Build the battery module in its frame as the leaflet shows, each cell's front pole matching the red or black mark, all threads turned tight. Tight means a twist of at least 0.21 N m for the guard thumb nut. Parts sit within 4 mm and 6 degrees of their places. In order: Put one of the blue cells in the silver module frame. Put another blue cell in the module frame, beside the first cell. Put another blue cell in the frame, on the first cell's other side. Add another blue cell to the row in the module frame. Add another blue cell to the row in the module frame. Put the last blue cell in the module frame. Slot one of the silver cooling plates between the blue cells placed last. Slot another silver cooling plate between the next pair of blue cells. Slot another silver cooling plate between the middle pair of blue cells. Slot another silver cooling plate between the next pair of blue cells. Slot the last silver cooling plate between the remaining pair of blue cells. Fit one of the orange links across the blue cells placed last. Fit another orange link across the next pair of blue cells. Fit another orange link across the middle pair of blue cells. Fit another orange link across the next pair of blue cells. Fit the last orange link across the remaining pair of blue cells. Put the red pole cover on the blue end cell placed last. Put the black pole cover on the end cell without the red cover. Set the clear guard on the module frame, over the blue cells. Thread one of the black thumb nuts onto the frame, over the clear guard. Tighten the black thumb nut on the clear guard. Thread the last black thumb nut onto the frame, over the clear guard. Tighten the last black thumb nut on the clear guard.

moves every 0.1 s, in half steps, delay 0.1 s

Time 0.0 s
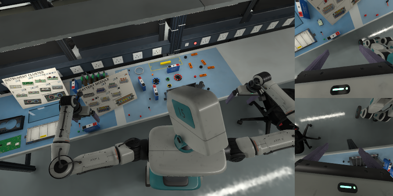C561 R647735366500600500400500502128e672670296 L401735337500600500600500498128e411671263

hold
R500506500 L500506500
R500520500e500518500 L500520500e500518500
R500536500e500536500 L500536500e500536500
R500546500e500546500 L500546500e500544500
R500546500e500544500 L500546500e500544500
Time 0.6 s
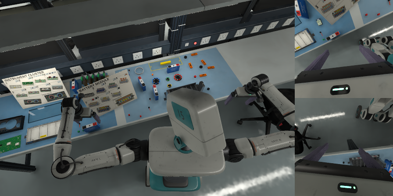C561 R647741366500600500400500502128e672673296 L401740337500600500600500498128e411675263

R500544500e500544500 L500542500e500542500
R500532500e500538500 L500532500e500540500
Re500522500 L500516500e500524500
R500502500
hold
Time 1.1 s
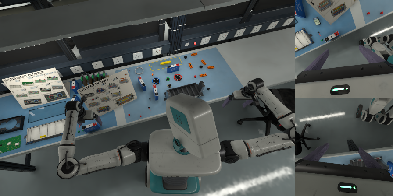C561 R647749367500600500400500502128e672684296 L401749337500600500600500498128e411685263

hold
hold
R507508495500508500494 L500500500
R516518492500518500479
R528530488500532500500
R537540485500542500463
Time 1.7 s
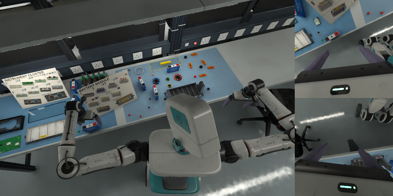C561 R649751366500600500400500508128e673685294 L401749337500600500600500498128e411685263

R545546482500548500500
R546546480500552500476
R548548479500552500500
R546548480499552498486
R542548481499550498500
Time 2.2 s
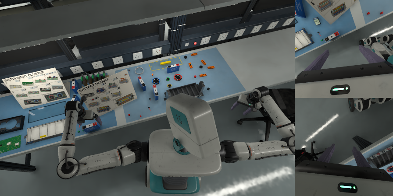C561 R661763361499600500414499551074e678704288 L401749337500600500600500498128e411685263

R540544482499546498494e492598490
R533534484497536499500e495538487
R523522488497524499500e499508485
R511510494e500502494
Re501498496
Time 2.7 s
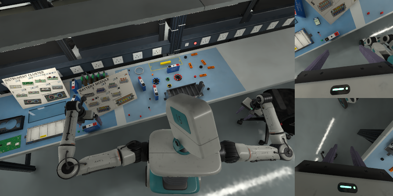C561 R670773357499600500439500579054e677725285 L401749337500600500600500498128e411685263

hold
hold
hold
B500500505
B500500513
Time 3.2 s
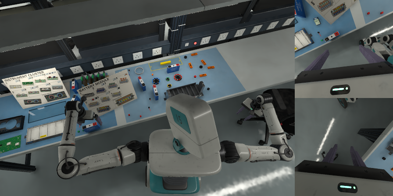C561 R670774356500600500439500579054e677725284 L401749337500600500600500498128e411685263

B500500523
R499500503 L499500498 B500500533
B500500542
L499500498 B500500550
B500500557
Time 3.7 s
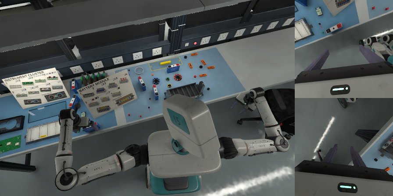C561 R661774369500600500432500573054e676724298 L395748323500600500600500508128e412685250

B500500563
R498500501 L499500498 B500500568
B500500573
B500500577
B500500579
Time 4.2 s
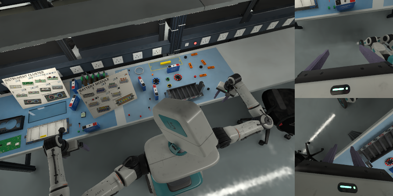C561 R634774396500600499416500554054e665723330 L387749285500600500595500532128e422685219

B500500580
B500500580
B500500579
B500500577
B500500573
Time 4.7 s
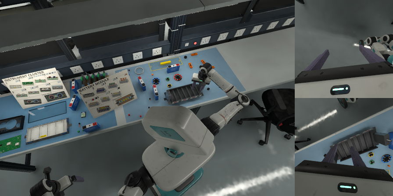C561 R592774418500600499404500526054e642723365 L390749239500600500581500559128e443685186

B500500568
B500500562
B500500556
B500500549
L498500501 B500500540
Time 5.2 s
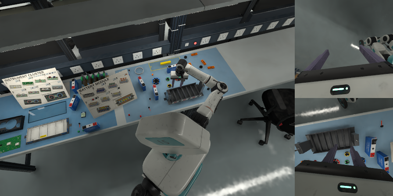C561 R554774426500600499400500502054e615723387 L403749202500600500563500577128e467685164

R501500502 B500500531
R503500501 B500500522
L501500502 B500500513
R502502499 L499500503 B502500502
L499500503 B509500489
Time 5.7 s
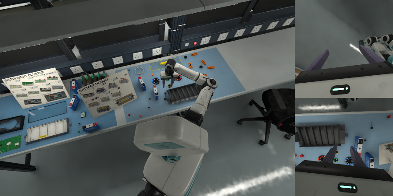C561 R538774427500600500400500491054e603724395 L411749188500600500555500584128e479685157

B520500474
R499500503500502500500 B532499459
L498502505 B542498447
R501502502 L498500505 B550497437
B554497431
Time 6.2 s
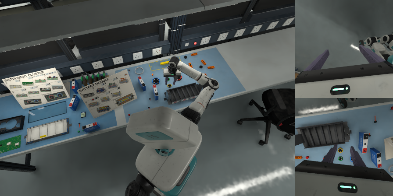C561 R545773434500600500400500503054e606725394 L392749211500600500564500577128e456685173

L499500503 B555496429
R502500499 B554496431
B550497436
B544498444
B535498455
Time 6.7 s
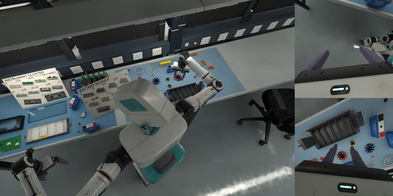C561 R565774446500600500404500529054e613726392 L359749271500600499582500558128e410685217

R500500500 L501500497 B524499469
R500500500 B512500485
R497498499 L502500493
hold
hold
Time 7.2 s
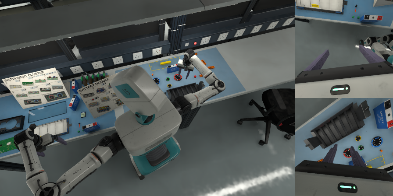C561 R573774450500600500408500538054e615725391 L350749296500600499587500549128e396685237

hold
R500500500 L498500501
hold
hold
hold
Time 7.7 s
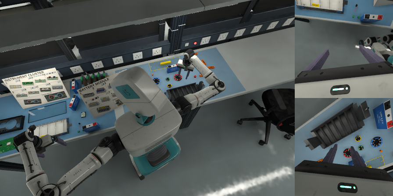C561 R573774449500600500408500538054e615725391 L350749295500600500587500550128e397685236

hold
Re496516501
Re492526503
R501500502e491522505
R494502515500508500500e496484512
R489506529500516500500e496458520
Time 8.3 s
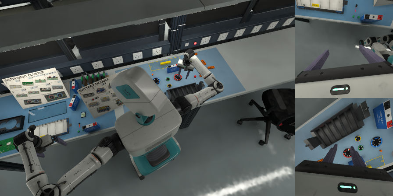C561 R572774450500600500408500539054e614729391 L350749295500600500587500550128e397685237

R490506537500520500500e488468527
R492508539500520500500
R490508539501520502500
R488508538503520501500
R485508543502522499500
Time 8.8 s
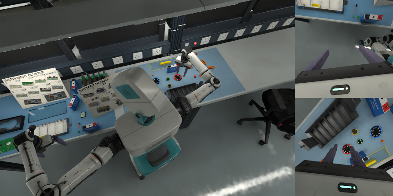C561 R570776460499600499417500555054e610726398 L350749295500600500587500550128e397685237

R480512564500534500500
R473516586500544500500
R469520593502548499500
R471518595502550499500
R473518594502550499500
